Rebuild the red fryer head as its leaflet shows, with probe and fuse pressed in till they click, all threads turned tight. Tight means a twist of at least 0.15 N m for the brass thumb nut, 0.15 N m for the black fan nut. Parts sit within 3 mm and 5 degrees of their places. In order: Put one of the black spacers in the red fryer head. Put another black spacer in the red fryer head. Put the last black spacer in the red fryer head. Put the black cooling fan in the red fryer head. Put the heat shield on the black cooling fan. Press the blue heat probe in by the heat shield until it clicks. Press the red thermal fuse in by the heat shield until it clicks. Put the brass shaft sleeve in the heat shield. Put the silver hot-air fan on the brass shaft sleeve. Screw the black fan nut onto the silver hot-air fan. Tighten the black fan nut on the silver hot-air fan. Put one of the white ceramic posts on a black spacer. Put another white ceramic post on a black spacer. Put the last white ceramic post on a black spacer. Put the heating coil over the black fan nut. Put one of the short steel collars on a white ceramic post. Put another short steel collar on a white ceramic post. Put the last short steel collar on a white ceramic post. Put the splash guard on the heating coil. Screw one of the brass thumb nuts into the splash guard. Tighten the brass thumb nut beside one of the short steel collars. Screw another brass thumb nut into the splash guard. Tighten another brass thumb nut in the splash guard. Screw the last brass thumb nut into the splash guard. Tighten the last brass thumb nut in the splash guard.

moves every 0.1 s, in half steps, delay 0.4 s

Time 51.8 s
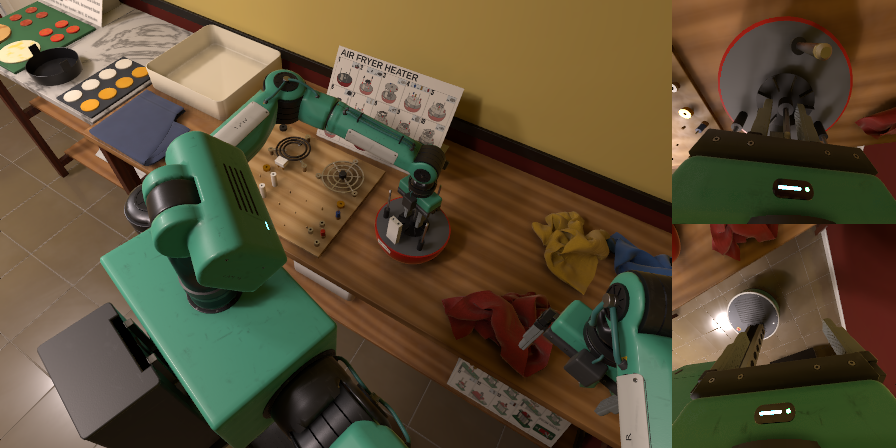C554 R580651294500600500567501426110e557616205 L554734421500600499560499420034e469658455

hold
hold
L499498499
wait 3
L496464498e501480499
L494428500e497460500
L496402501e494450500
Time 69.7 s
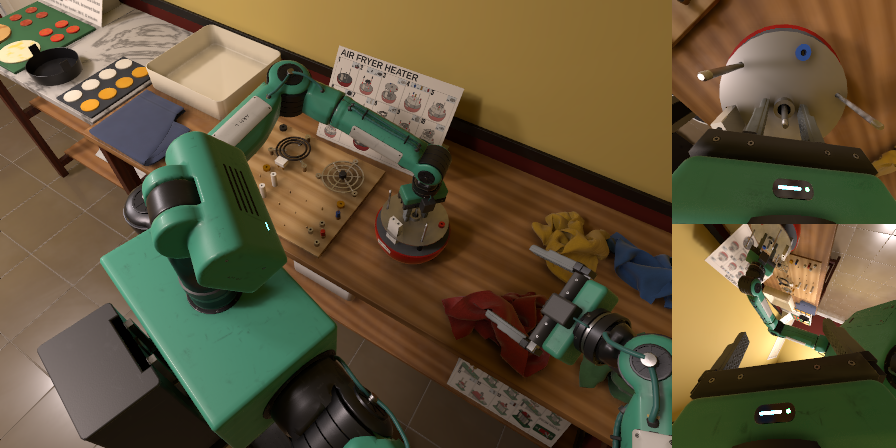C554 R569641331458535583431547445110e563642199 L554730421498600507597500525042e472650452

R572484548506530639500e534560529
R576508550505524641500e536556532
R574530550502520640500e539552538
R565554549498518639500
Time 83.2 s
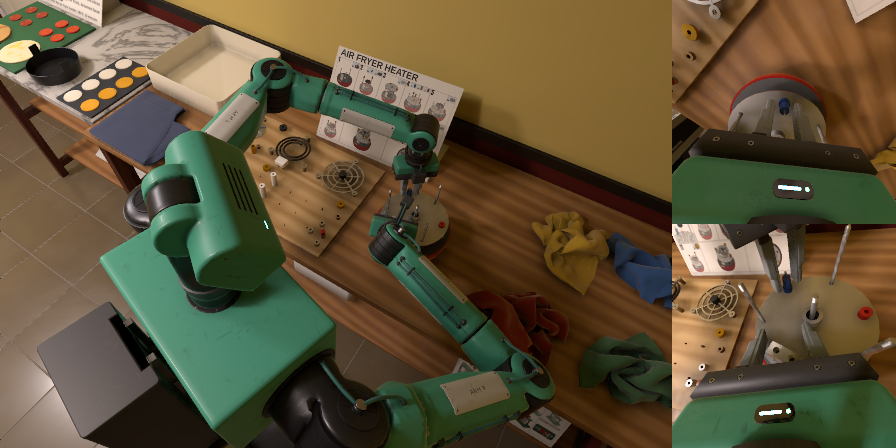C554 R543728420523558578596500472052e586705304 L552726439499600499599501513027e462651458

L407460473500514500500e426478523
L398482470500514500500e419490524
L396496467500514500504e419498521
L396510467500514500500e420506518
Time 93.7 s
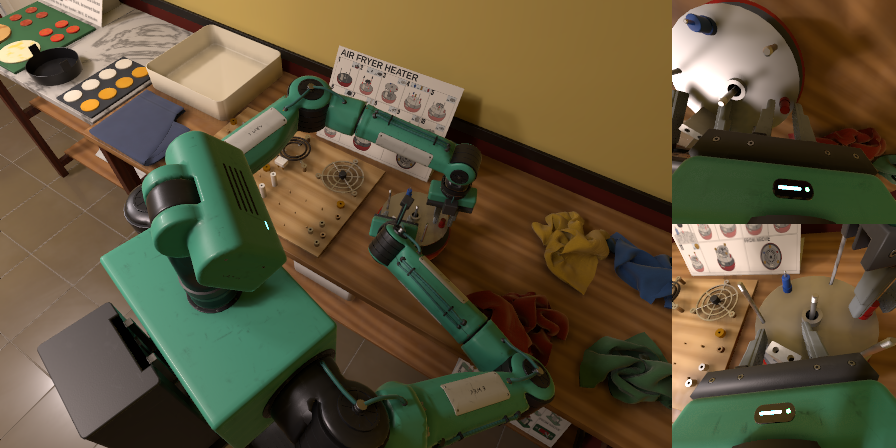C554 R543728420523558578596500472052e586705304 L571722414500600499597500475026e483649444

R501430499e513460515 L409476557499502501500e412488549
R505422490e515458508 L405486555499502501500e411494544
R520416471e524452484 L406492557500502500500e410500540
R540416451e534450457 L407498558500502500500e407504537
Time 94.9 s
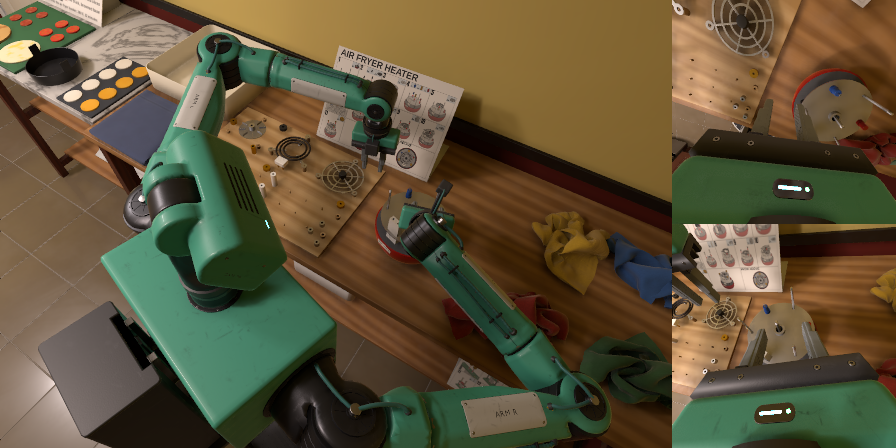C554 R559697401523559577596500471052e599683281 L520707447500600500595499470032e426643467

R573492416 L409520557500502500500
R568504420 L409520557e419518487
R555520438 L410522556501502501500e423514483
R535530458e481490445 L410524556501504501500e426516483
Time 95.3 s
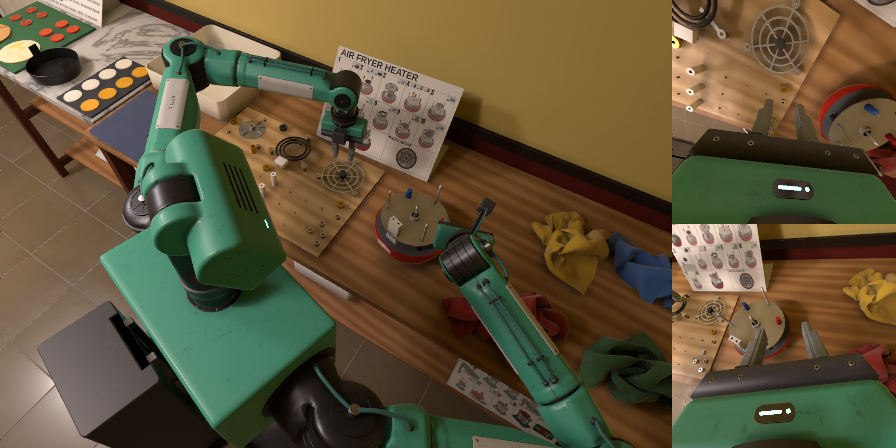C554 R575691383523559577596500471052e598677254 L501711460500600499595499468032e405648467

R517524480 L409526557e426518477
L410526559500502500500
L409528557
L410530556500502500500
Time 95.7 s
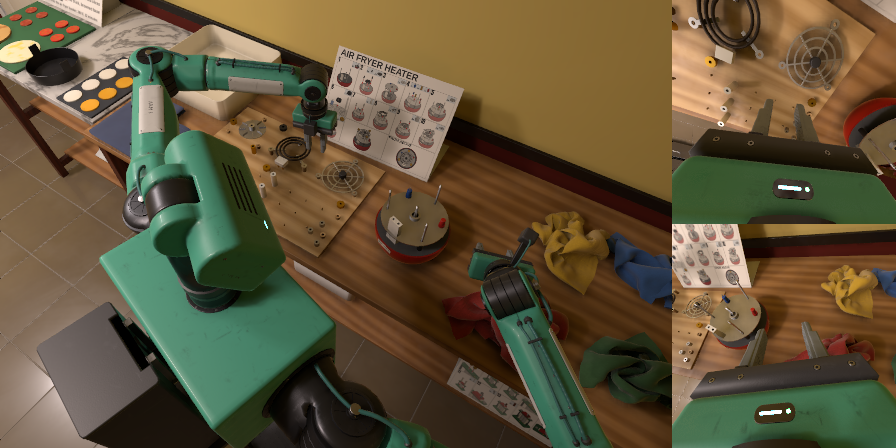C554 R587694368523559577596500471052e592673235 L482716472500600500594500467032e387652464

L412530554501502501500
L413532553501502501500
L413534553
L415538552500502500500
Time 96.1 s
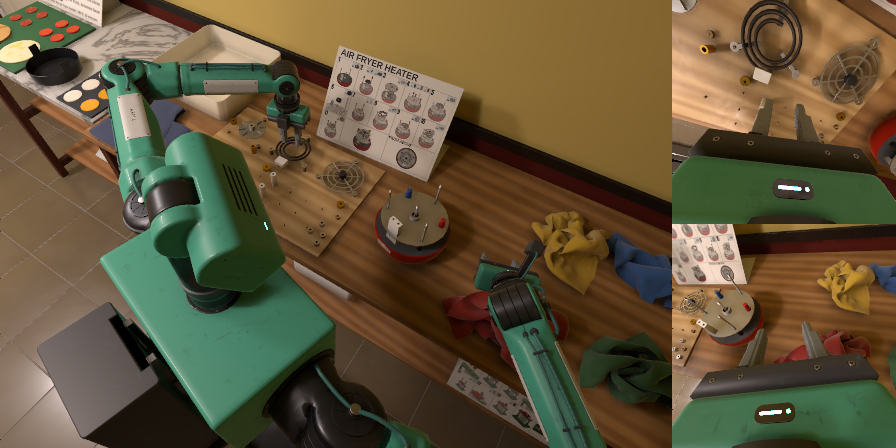C554 R589696367523559577596500471052e591673234 L463722485501600499594499465032e373656458

L419542551
L427546544503502500500
L449544530503502500500
L471540515
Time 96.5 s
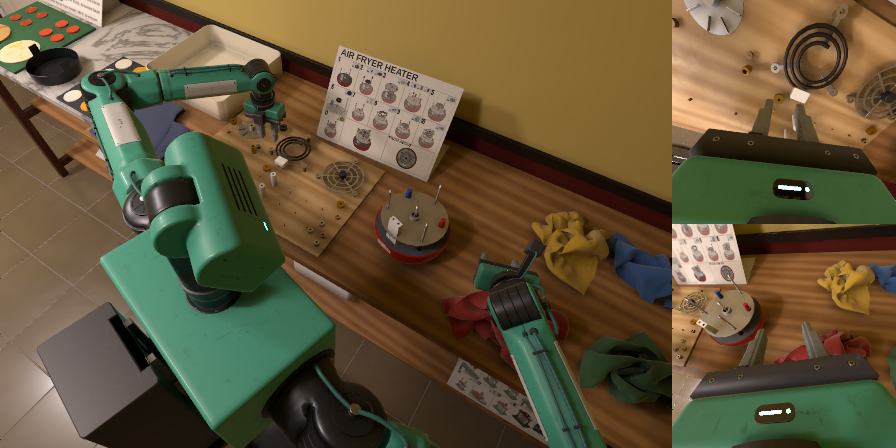C554 R589696367523559577596500471052e591673234 L445729497500600499593499464032e363660452

L488524505
hold
hold
L499496499
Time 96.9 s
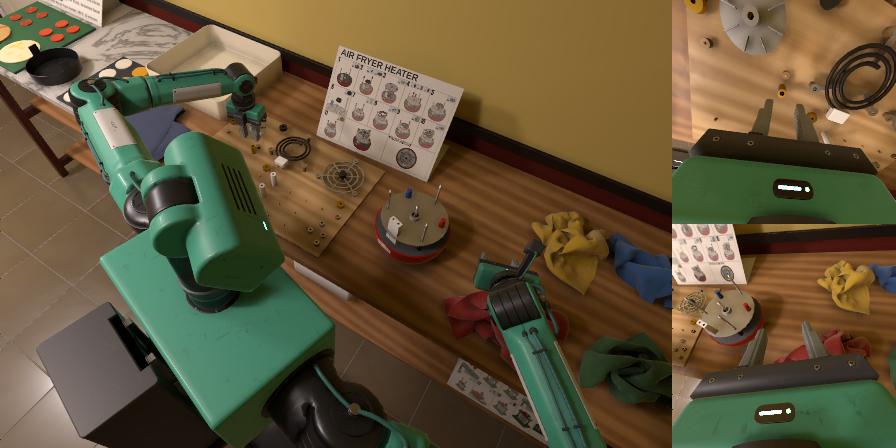C554 R589696367523559577596500471052e591673234 L432739505501600500593499462032e360661450

hold
hold
L503496497
R499500499
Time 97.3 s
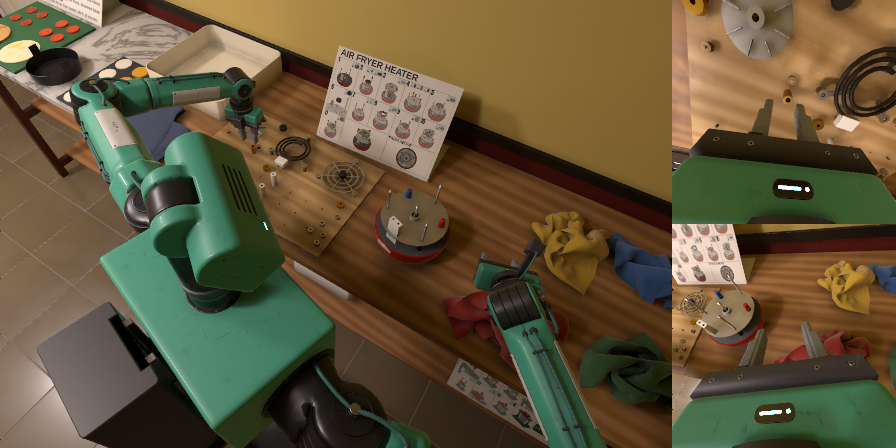C554 R589696367523559577596500471052e592673234 L431741506500600500593500462032e360661450

hold
hold
hold
L503518497e511496509
L507536496e518496514
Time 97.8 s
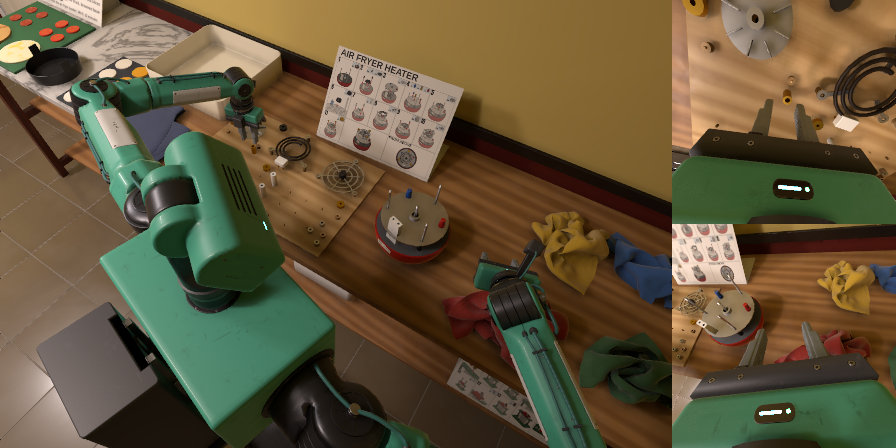C554 R589696367523559577596500471052e592673234 L432741506500600500593500462032e360661450

L507540496e518500514
L503532497e515504511
L500516497e508500506
hold
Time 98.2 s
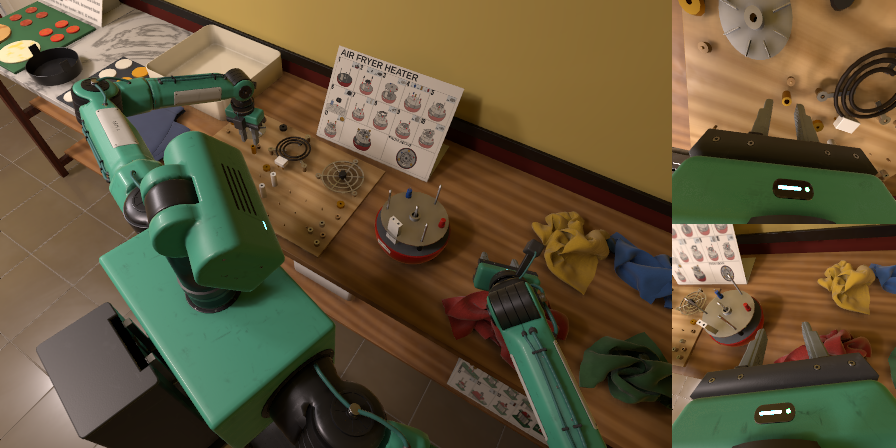C554 R589696367523559577596500471052e591673234 L432745506500600500593500462032e362661452

hold
L499498499500502500468
hold
L500498497500500500500
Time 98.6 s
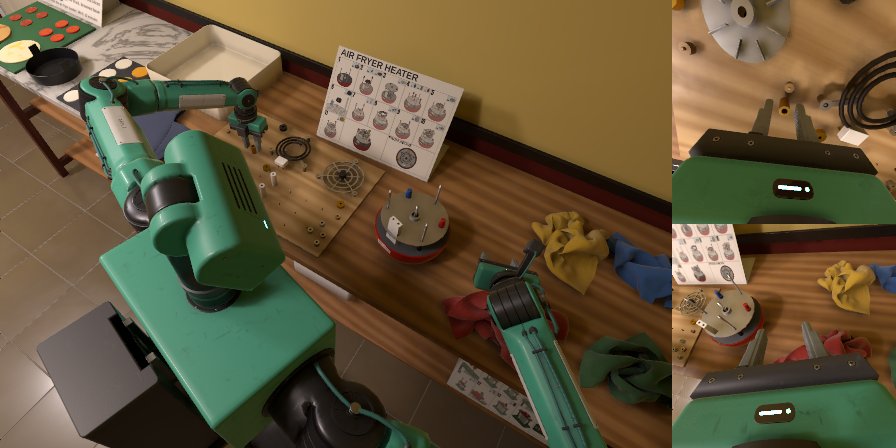C554 R589696367523559577596500471052e591673234 L433749506500600500593500462032e363661453

hold
hold
hold
L500472497
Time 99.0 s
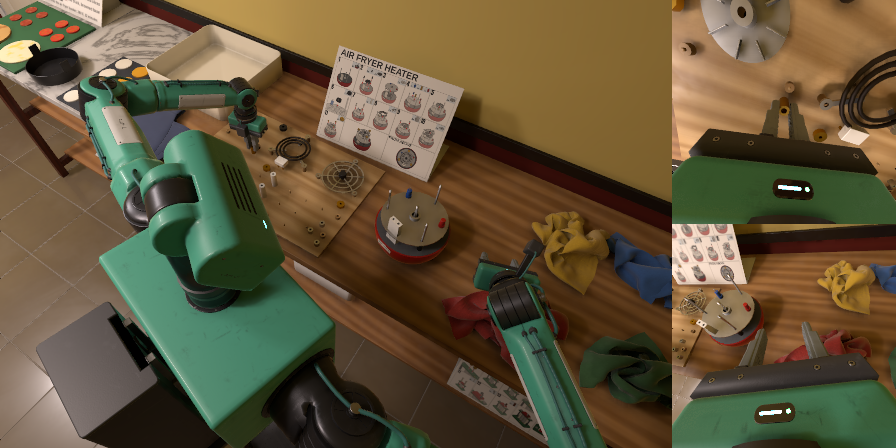C554 R589696367523559577596500471052e591673234 L433749506500600500592500462014e363661453

L504444496
L519422486
L536416474
L553420461
L569430452
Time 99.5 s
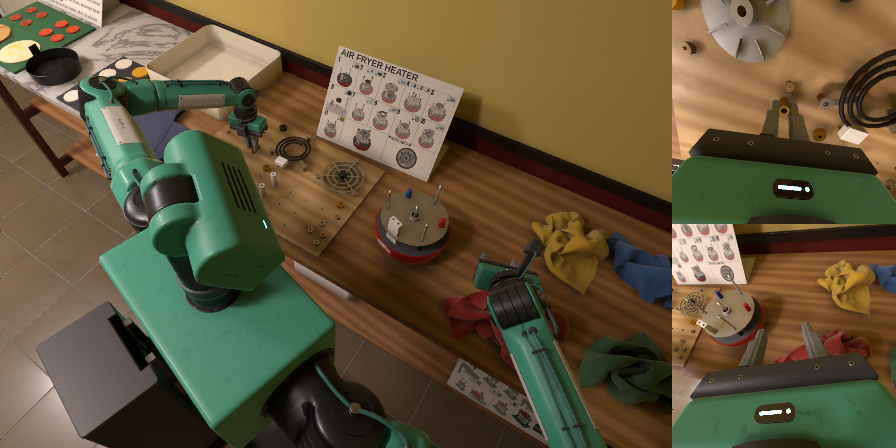C554 R589696367523559577596500471052e591673234 L433746506501600500592500462014e362661452

L578440446
L581446444
L583452440e547480525
L584456438e555474529
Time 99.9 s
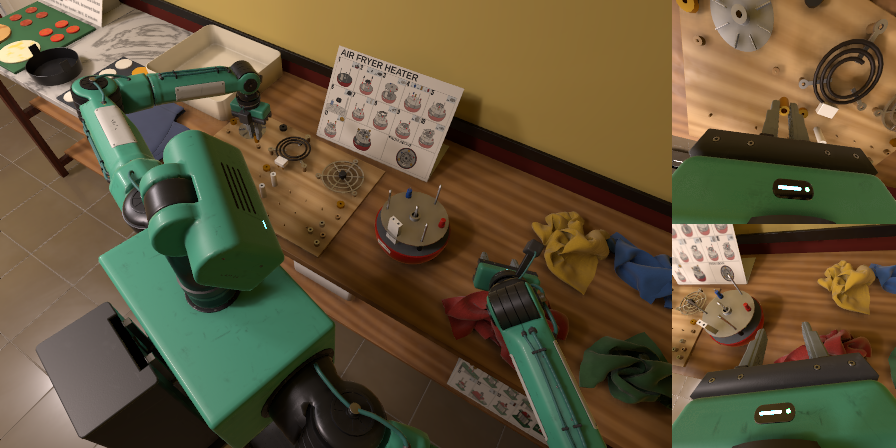C554 R589696367523559577596500471052e591673234 L442730500500600500592500462014e363659453

L586460440e561474529
L586464440
L586466437
L587466438
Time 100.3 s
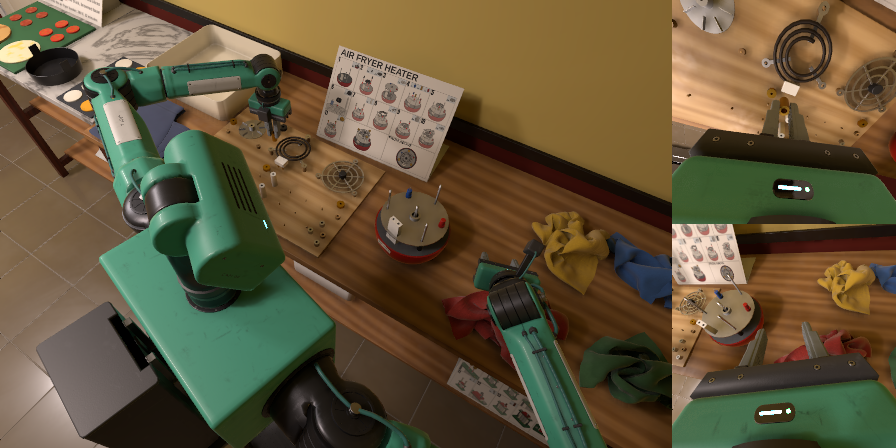C554 R589696367523559577596500471052e592673234 L459719488500600500592500462014e372655458

L589470437
L589472437e585472521
L589474437e590470517
L589476437e594474513
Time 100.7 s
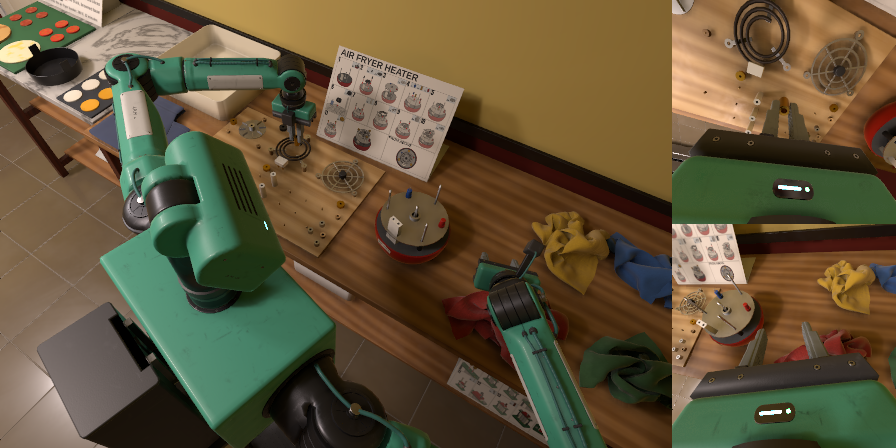C554 R589696367523559577596500471052e592673234 L477712475500600500592500462014e387651463

L589478437e596478508
L589480437
L589482437
L587484436
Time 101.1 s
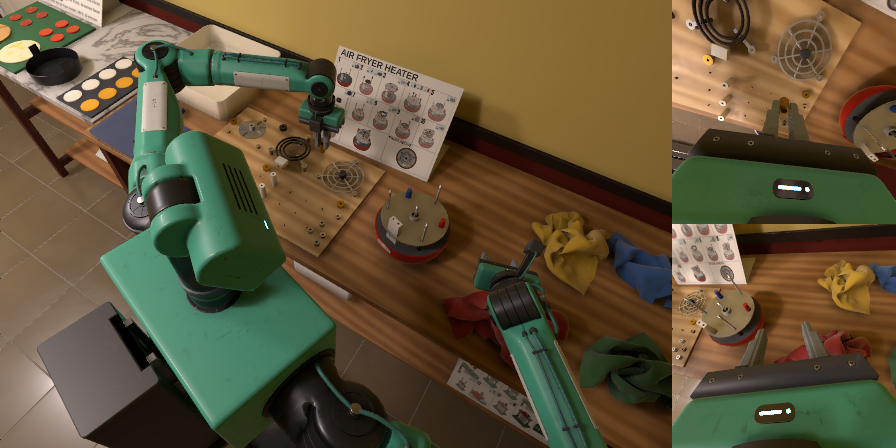C554 R589696367523559577596500471052e592673234 L496706462500600500592500462014e406645467

L589486437e601484487
L589488437e602484482
L589492437e602488476
L587496436e601496472
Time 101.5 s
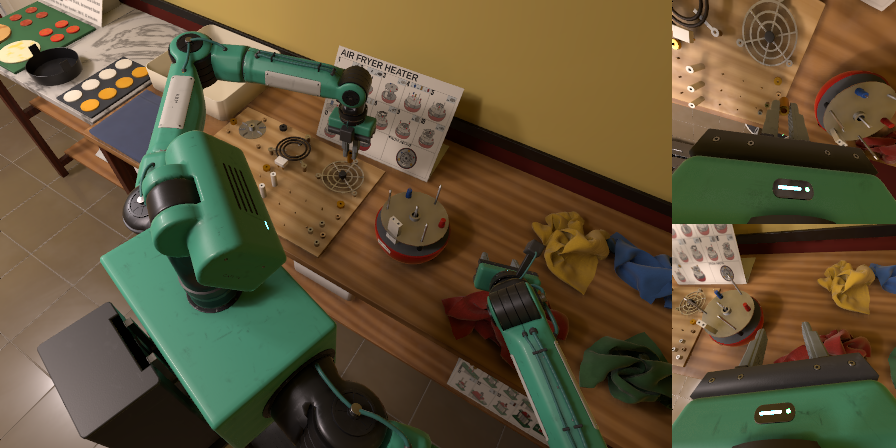C554 R589696367523559577596500471052e592673234 L515703449500600500592500462014e427642467

L589504437e600502468
L586512440e598506463
L572524449
L555532459
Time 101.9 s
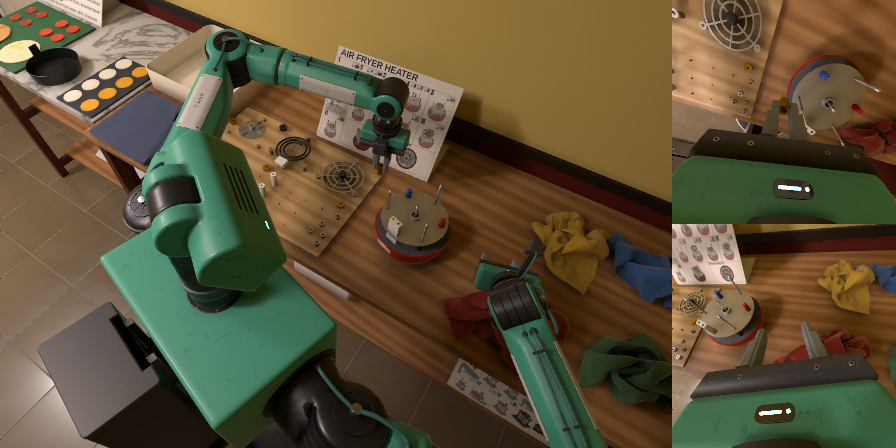C554 R589696367523559577596500471052e591673234 L534701435499600500592500462014e448639462

L530538476
L510536491
L500522500
hold
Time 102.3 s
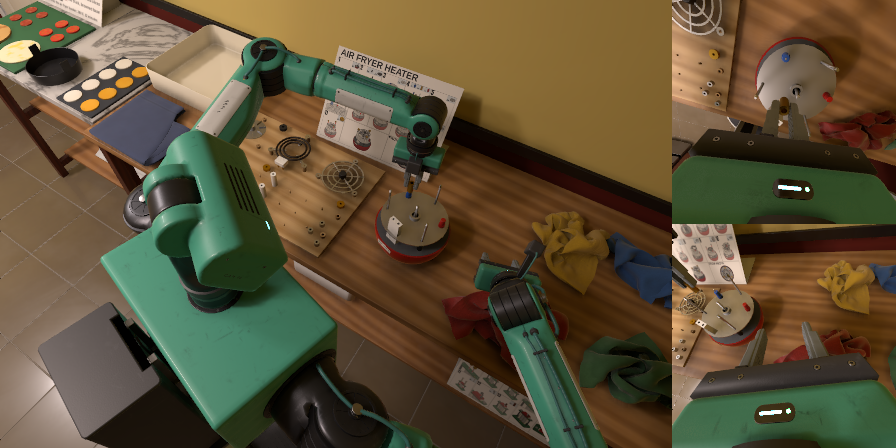C554 R589696367523559577596500471052e591673234 L552705423499600500592501462014e466641455

hold
hold
hold
hold
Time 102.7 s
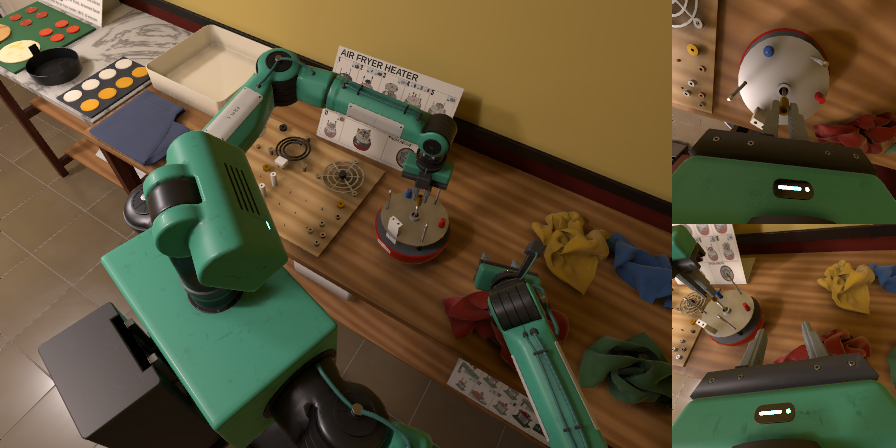C554 R589696367523559577596500471052e591673234 L555711421500600500592500462014e468644454

L493498501
hold
hold
hold
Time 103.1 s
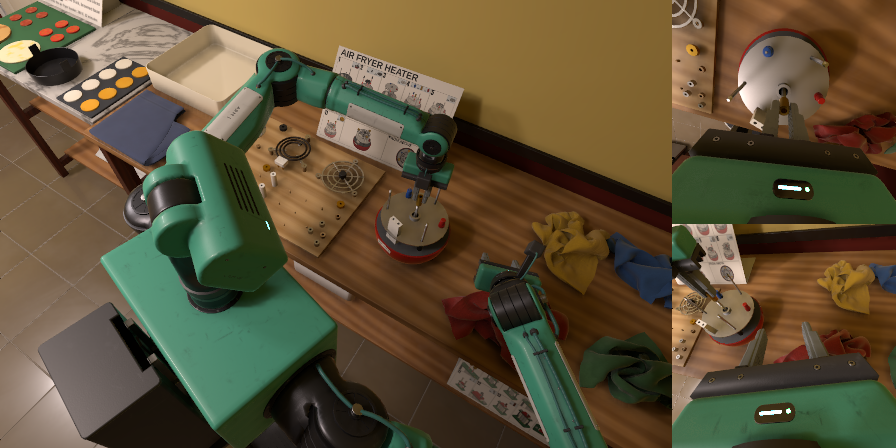C554 R589696367523559577596500471052e591673234 L555711421500600500592500462014e468644454

L499502499
L497508497500500497500
L497512497
L497510500
L497506500
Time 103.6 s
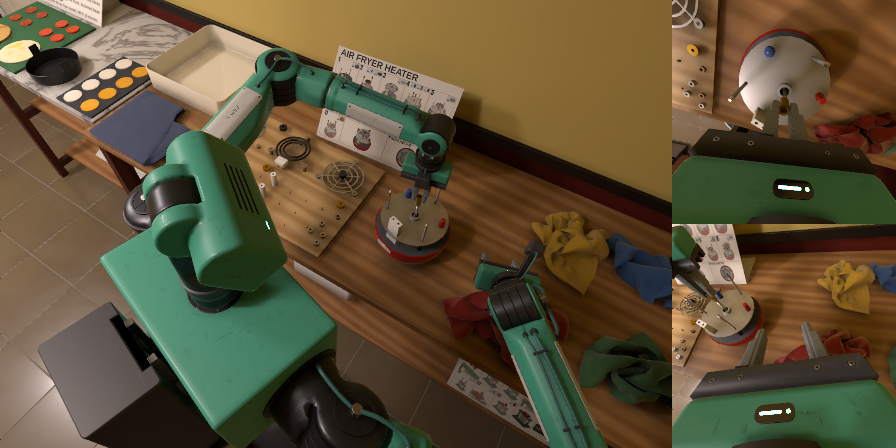C554 R589696367523559577596500471052e591673234 L554711421500600500592500462014e468644454

hold
hold
hold
L497522500e506508498
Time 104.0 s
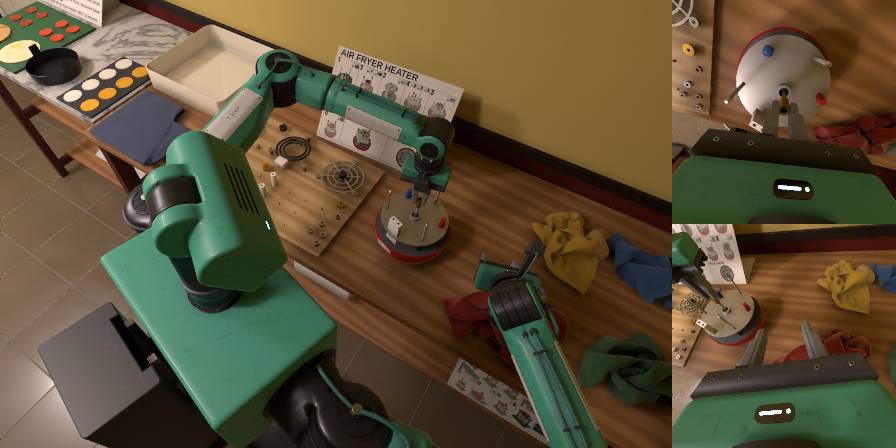C554 R589696367523559577596500471052e591673234 L554714421501600500592499462014e467645454

L497546500
L496554501
L497546500
L497534500
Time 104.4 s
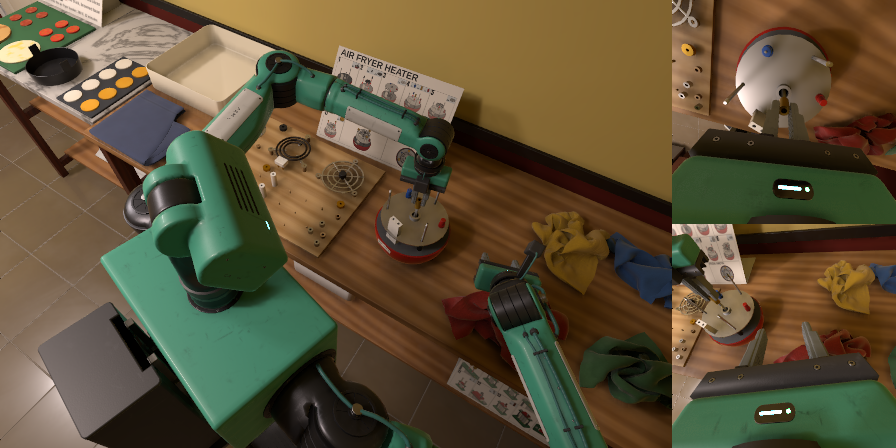C554 R589696367523559577596500471052e591673234 L554715421501600500592499462014e468646454

L497524500
hold
hold
L497500500
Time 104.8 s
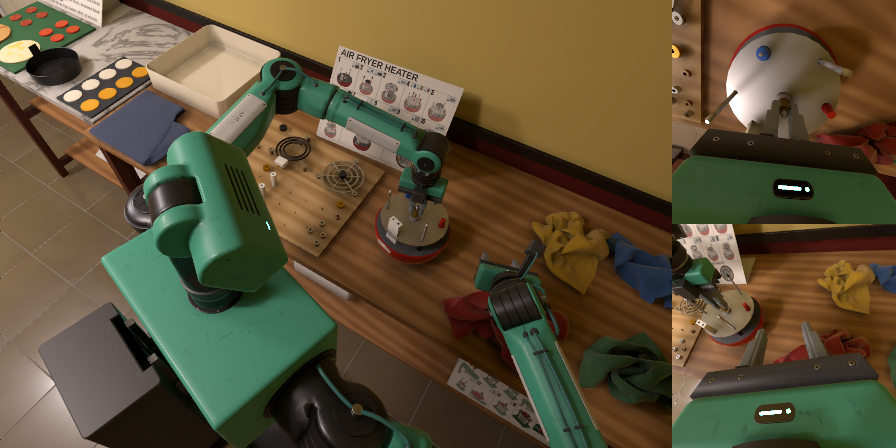C554 R589696367523559577596500471052e591673234 L554726421501600500592499462014e469651454

hold
L497500500500500500514
hold
hold
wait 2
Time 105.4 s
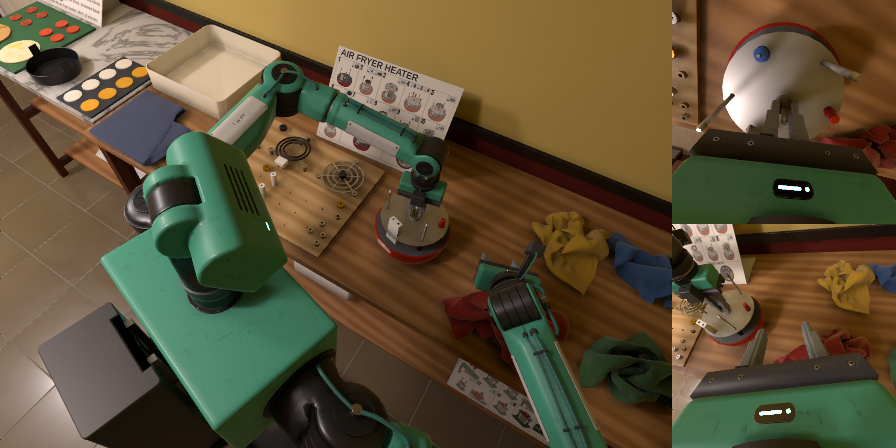C554 R589696367523559577596500471052e591673234 L554727421501600500592499462014e469652454

hold
L496462501
L494426502e496462498
L485408510e480452504
L470416521e467458511
L448436544e443472524
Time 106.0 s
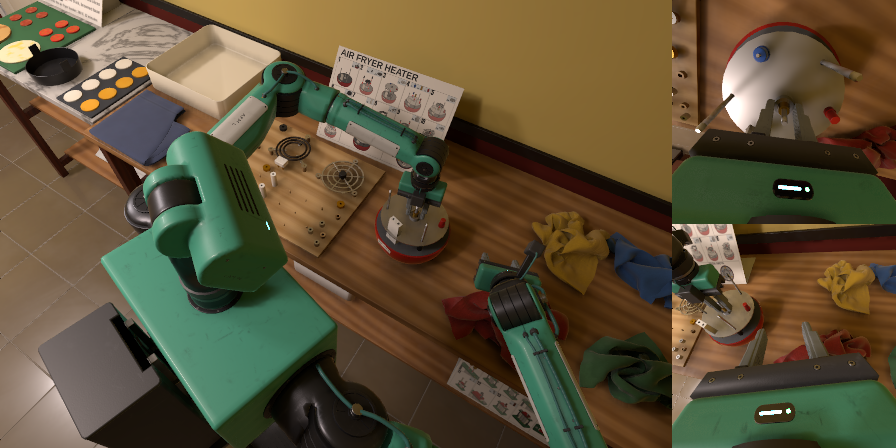C554 R589696367523559577596500471052e591673234 L554727421501600500592499462028e469651454

L428454561e422482532
L415472573e414492533
L412482576499500501510e408498531
L411492574e406504527
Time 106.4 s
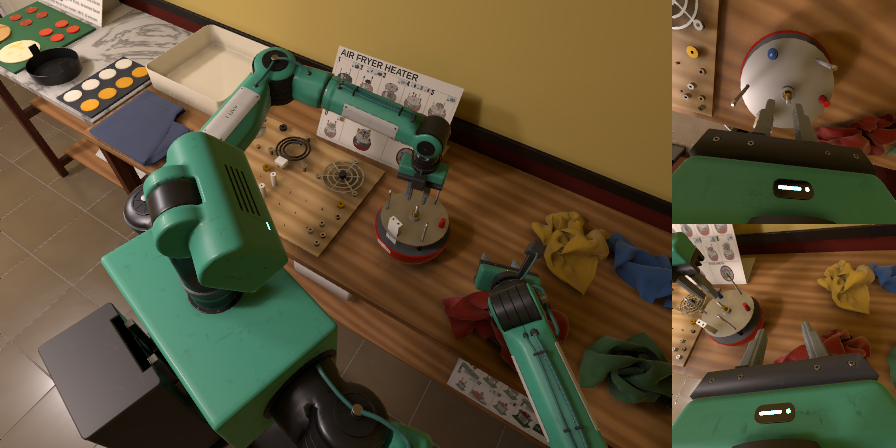C554 R589696367523559577596500471052e591673234 L551709424501600500592499462028e461642457

L411498574e409508522
L412502576
L412504576
L411508574
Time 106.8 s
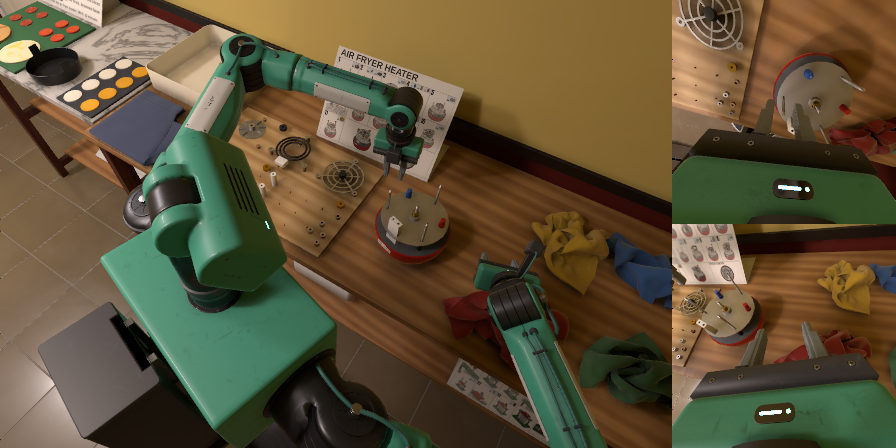C554 R589696367523559577596500471052e591673234 L534704440501600500592499462037e440641464

L411510574e415514504
L414512574e419514500
L414514574e424514496
L412518573
